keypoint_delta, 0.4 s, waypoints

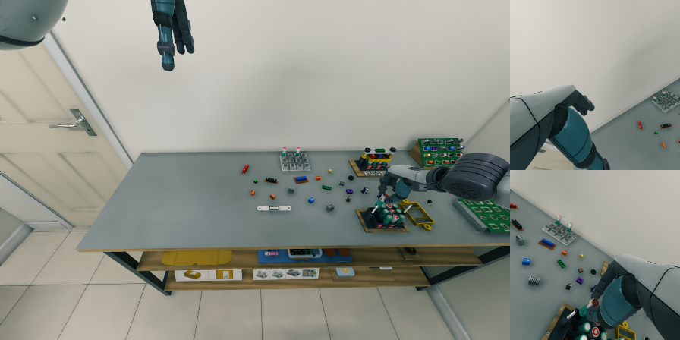R 462 513 398, 0 100 2, -2 -2 100, 3, tips 21 42 153, 24 75 154, 9 55 79. L -168 94 466, 0 100 0, 2 0 -100, 119, tips 21 14 152, 30 -130 154, 6 -130 154. Base. Camera 647, 0 70 72, 100 0 0

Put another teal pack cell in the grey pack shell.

R500551500499499504499499495t501508498i502492498m500500500 L500500500 B500500500
